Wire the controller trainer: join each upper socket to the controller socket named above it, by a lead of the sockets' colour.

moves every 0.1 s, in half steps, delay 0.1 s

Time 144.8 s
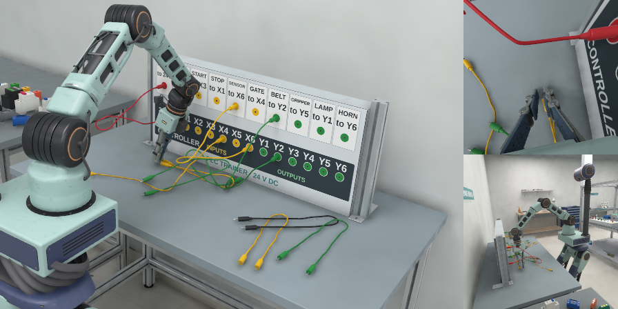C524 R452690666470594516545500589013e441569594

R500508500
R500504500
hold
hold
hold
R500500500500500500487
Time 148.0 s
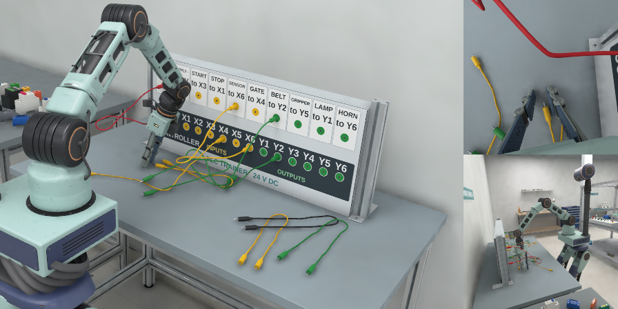C524 R444692664468594512535500594028e439568595

R508498497
R521498492500498500500
R532500487
R538502486
R534502488
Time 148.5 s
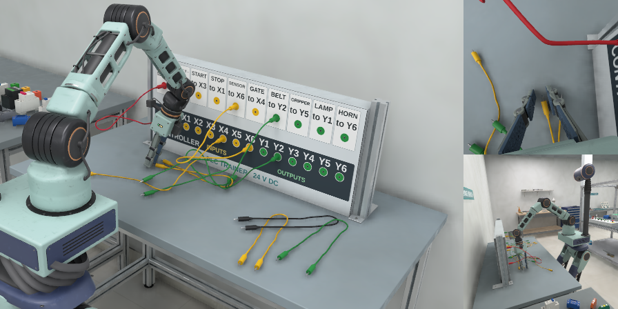C524 R448692663468594512535500594028e441569594

R521500492
R508502497
hold
hold
hold
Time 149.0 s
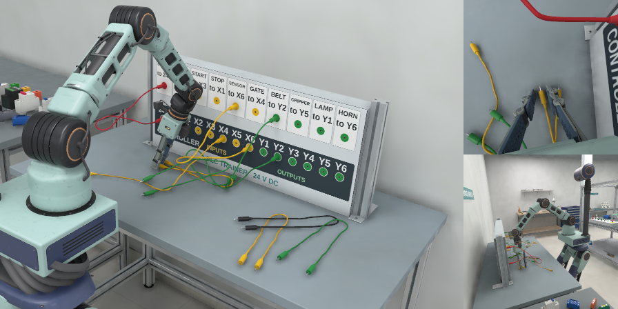C524 R453692661468594512534500594028e444569593

R508500497
R517498496
R521500494
R517502494
R510502497
hold
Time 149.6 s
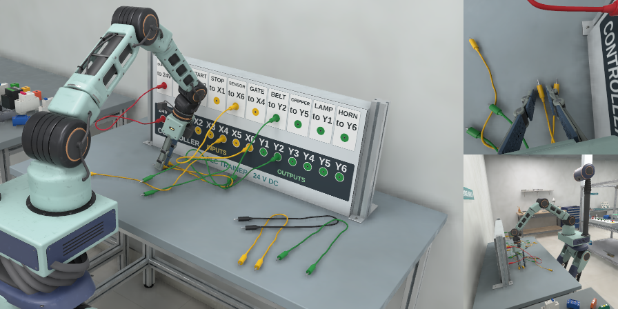C524 R456692660468594512534500594028e446569593

hold
hold
R500502500500500500472
hold
hold
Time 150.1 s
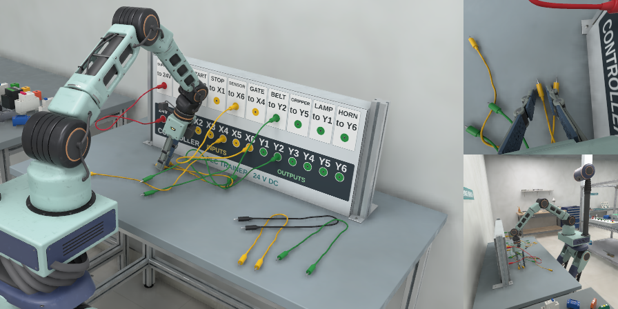C524 R457692660468594512534500594027e446570593

hold
hold
hold
hold
hold
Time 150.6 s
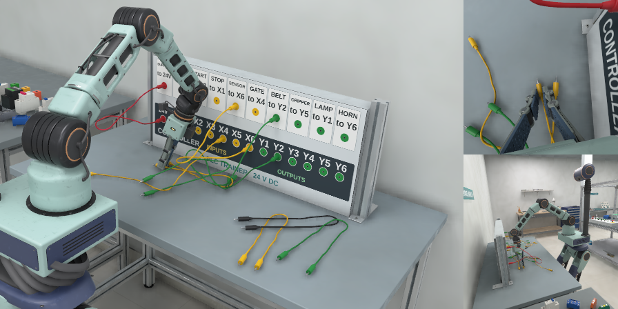C524 R457692660468594512534500594011e446570593

R500486498500502500500
R500464498500506500500e485476490
R500446496500516500500
R501440492500526500500
R501440490500534500500
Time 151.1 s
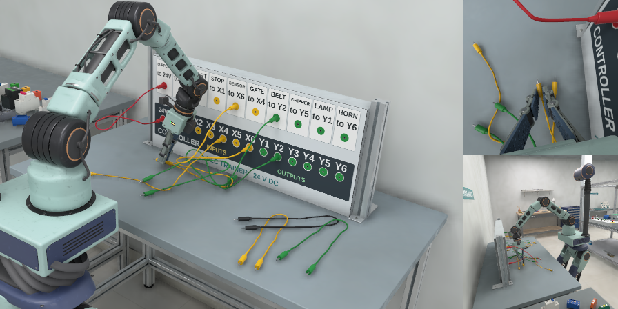C524 R457686659469594514540500592011e444565590

R503448490498538500500
R503460490498538502500
R503466490500538502500
R503470488500538500500
R505472489498538500500
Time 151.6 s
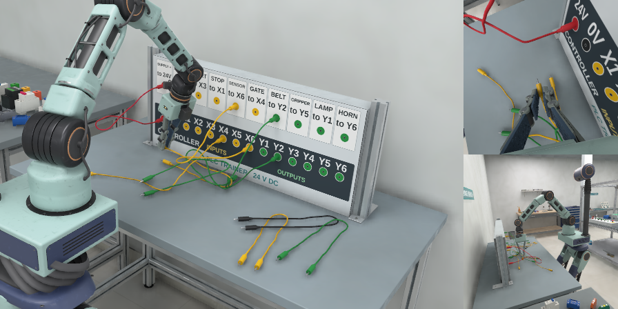C524 R458673656475594524568500573011e438553581

R505476491498538500500
R507478491500538500500
R507480489500538500500
R509482491500538500500e470482484
R509484491500538500500
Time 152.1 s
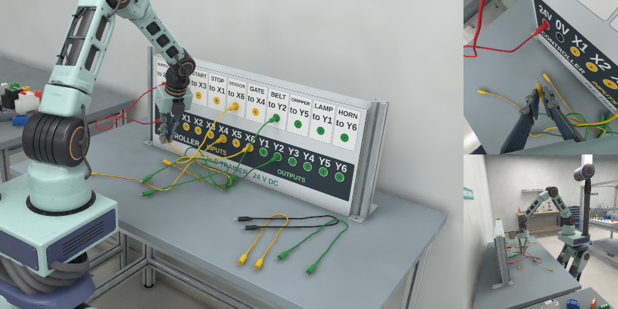C524 R460666653485594531590500544011e432545575

R509486489498538500500
R513486489498538500500
R515488492500538500500
R517490492500538500500
R519494490498536500500
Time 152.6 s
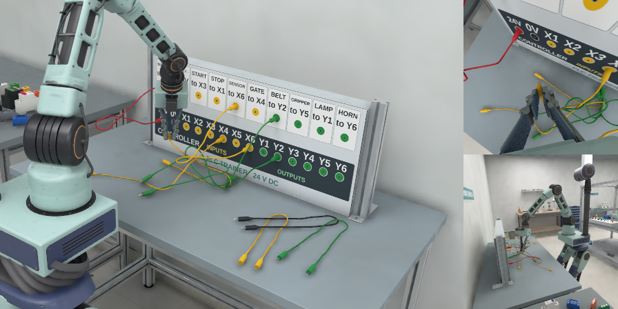C524 R463662651497594535600500509011e425542571

R521496492498538500500
R523498493500538500500
R527500493500540498500
R531502495500540498500
R536506502500538500500e475516525
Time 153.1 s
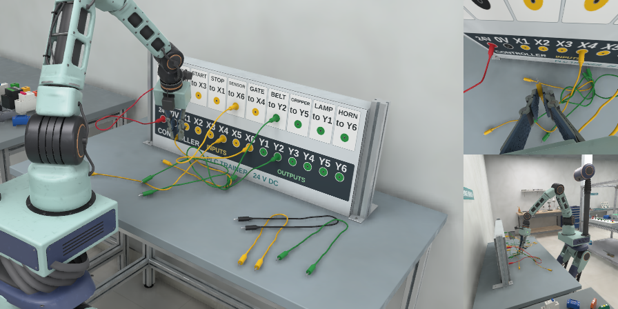C524 R469661649509594534596500474011e419541571

R545510509500538500500
R552512520498534500500
R558514535500526498500
R552512540500514498500
R536508534
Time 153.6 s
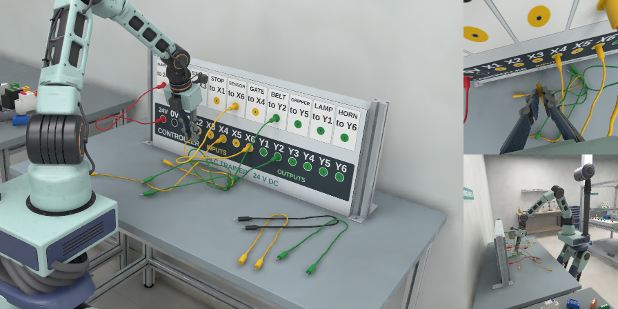C524 R481664653519594529584500445011e416549581

R520502522502502500500
R507500511
hold
R500500500
hold
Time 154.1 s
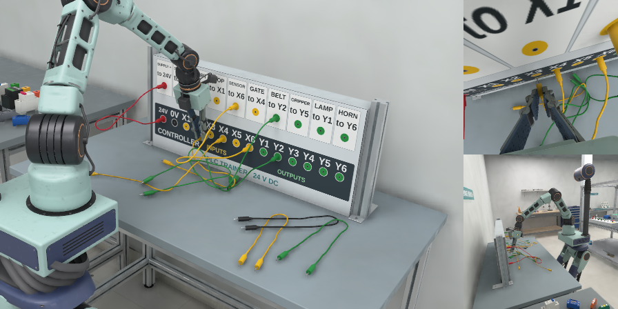C524 R486665658520594529582500443011e418553586

hold
hold
hold
R502500502
R506498505
R507500507
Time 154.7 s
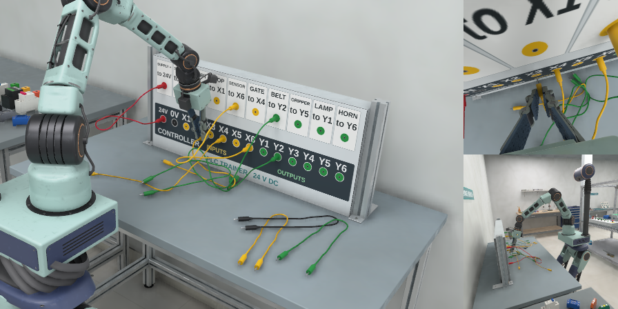C524 R487665659520594529582500443011e418553586

R507500509
R507500511
R507500509
R507500509
R507498511
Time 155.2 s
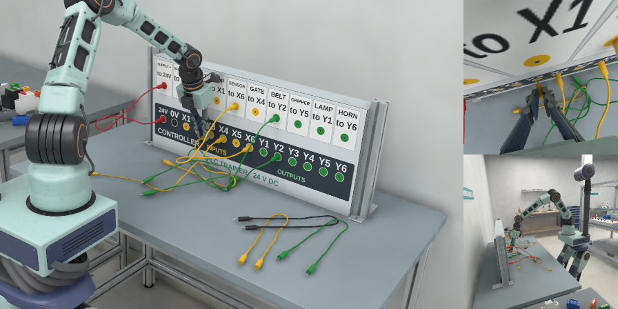C524 R488665661519594528582500443011e420555588

R507498509
hold
hold
hold
R507498511
R510498515
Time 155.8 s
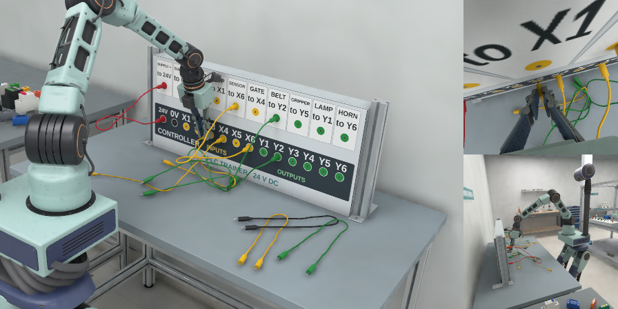C524 R489665661519594528582500443011e420556588

R514498518
R516498522
R518498522
R517498524
R519498524
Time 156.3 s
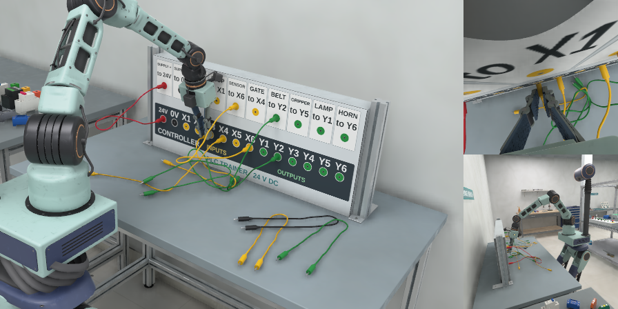C524 R489665662518595526582500443011e421558590

R518498522504500496500
R512496515
R507496507
R506496505502502496500
hold
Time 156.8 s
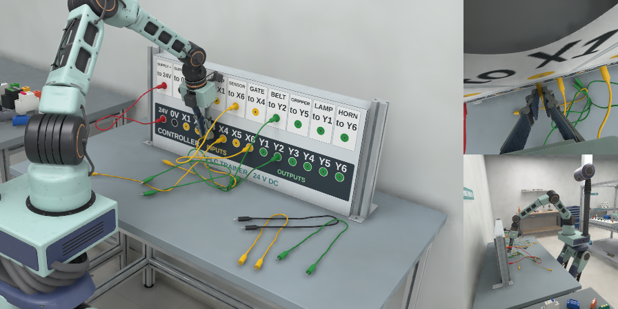C524 R490665663518595527582500443011e421557590

hold
hold
R500500500500500500500
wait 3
R500500500500500500516
hold
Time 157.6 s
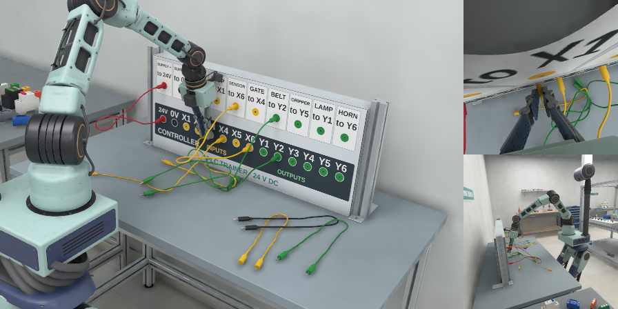C524 R490665663519595526582500442011e421557590

hold
hold
hold
R498484498502500498500
R497460494
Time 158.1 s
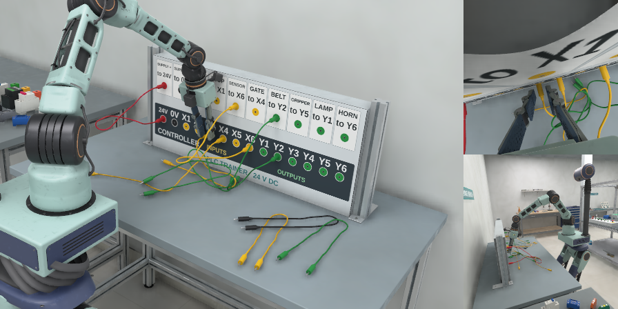C524 R490664663519595526582500442027e421557590

R491446489502488500500
R487448486500472500500
R481464490500464500500
R470482497500462500500
R468500502500460500500
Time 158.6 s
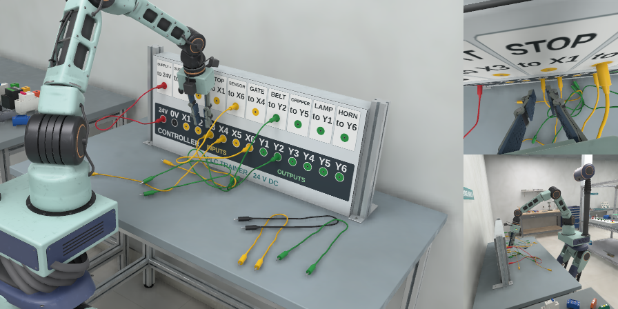C524 R486653660514594531592500460027e422549582

R469512507500460500500
R471518507500462500500
R471520509500462500500
R471520509500460502500
R473520509502460502500e519510506
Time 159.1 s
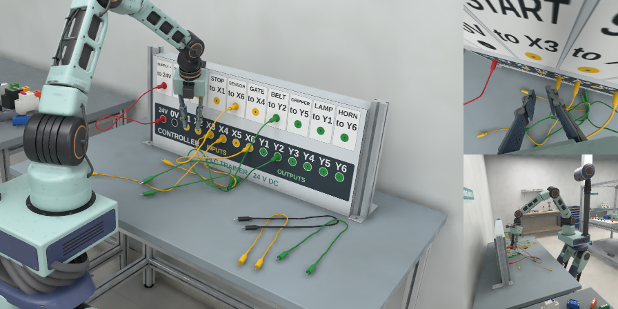C524 R478657662502594533600499496027e427548579

R475522507502462500500e517510508
R471524509502462500500
R473524509500460500500
R475524507500460500500
R475524505502462500500
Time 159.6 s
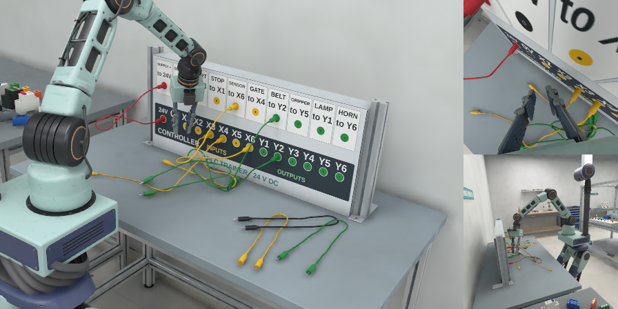C524 R470663664489594532595500532027e432551581

R475526505502462502500
R477528505502460502500
R481530504502460500500
R484532502502462500500
R484536500502462502500
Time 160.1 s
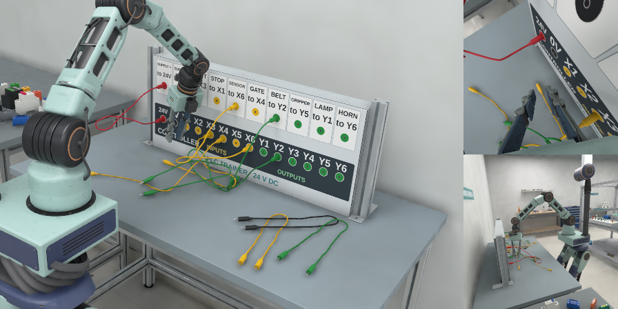C524 R464670665478594527576500565027e439556584

R488546503500468502500
R487556505500478500500
R489554505502488500500e507532523
R494542503
R498524502
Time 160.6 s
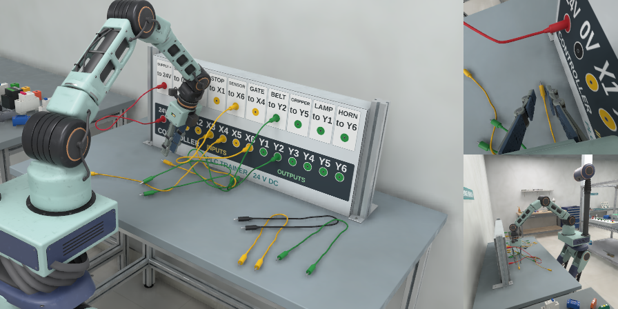C524 R461683666471593522560500580027e444565590

R498510500500500500500
R500502500
hold
hold
R504512498498504498500
R506526497496506496500
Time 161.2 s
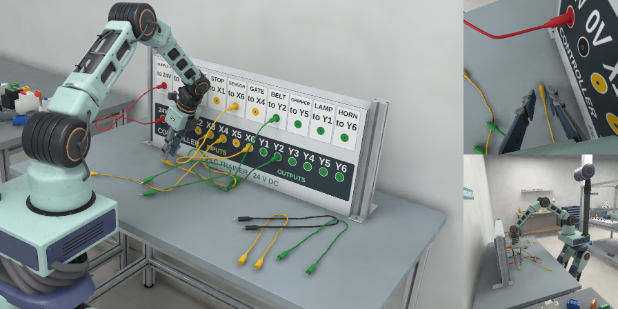C524 R461686666471593522561500580027e444567592

R504530496
R502522498
R502514500
R500508500
hold
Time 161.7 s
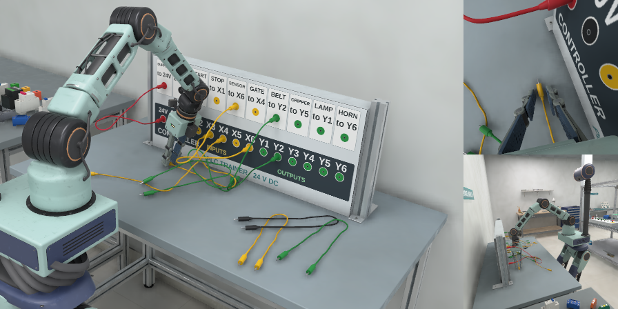C524 R462692666473594521562500578027e445570593

R500502500
hold
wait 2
R500504498
R500508498
R500500500
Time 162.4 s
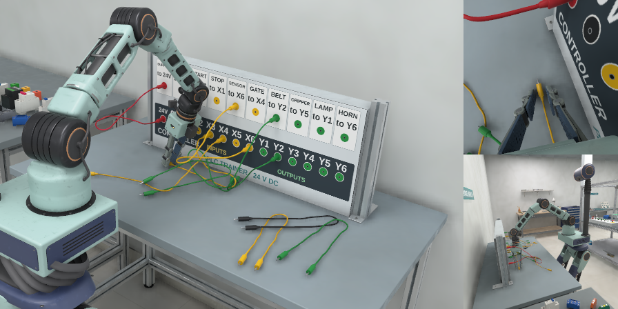C524 R462692666474594521562500578027e445570594

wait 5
R500500500500500500473
hold
hold
hold
hold
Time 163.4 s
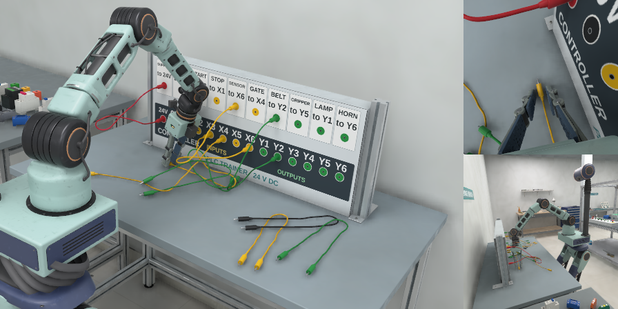C524 R462692666474594521562500578023e445570593

hold
hold
hold
hold
R500482500
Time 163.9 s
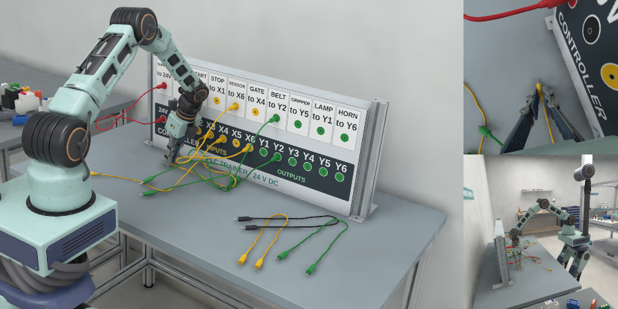C524 R462692666474594521562500578011e445570594

R500458498500502500500
R500440496500514500500
R501438494500526500500
R503444494500534500500
R503450492500538502500
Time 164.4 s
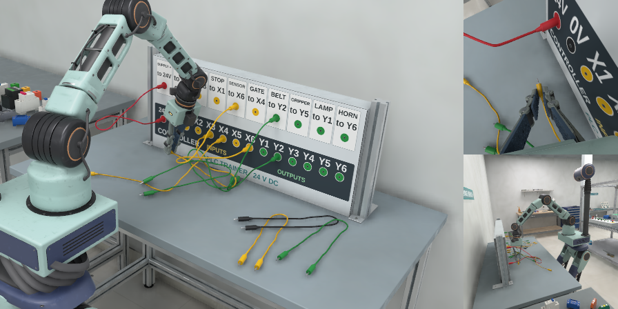C524 R462680665477594525572499569011e442562589

R503454490498540502500
R503456490498538500500
R503456490500538500500
R503458488500538500500
R505458489498538500500e458472479
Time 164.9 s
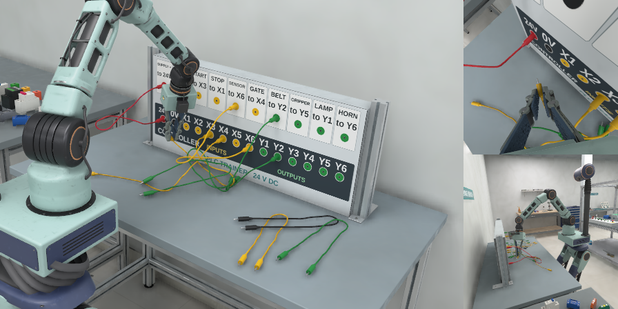C524 R463667662487594532592500539011e434551581

R503458490498538500500
R503458490500538500500
R507458491500538500500
R507456491498538500500
R505458491498540500500
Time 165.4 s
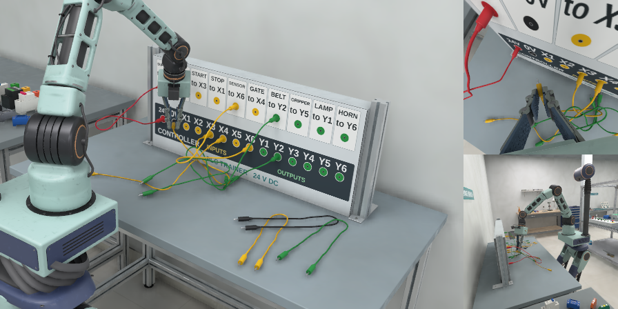C524 R465656660499594535600500504011e424544575

R505458491500540500500
R507458491500538500500
R509456493500538500500
R507456495500540500500
R508458497498540500500e462500498
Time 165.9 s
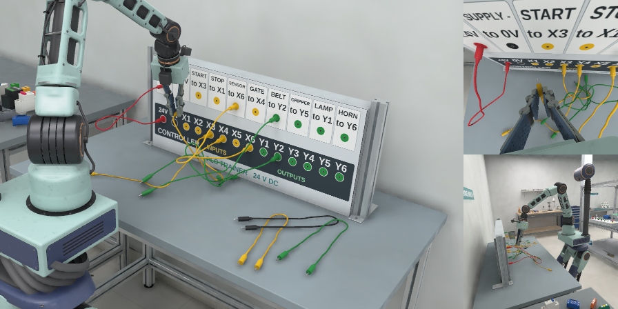C524 R466644657511594533595500468011e415540569

R514458504498538500500e465506506
R524466521500530500500e481516524
R536474538500522500500
R535488542500512500500
R526496535
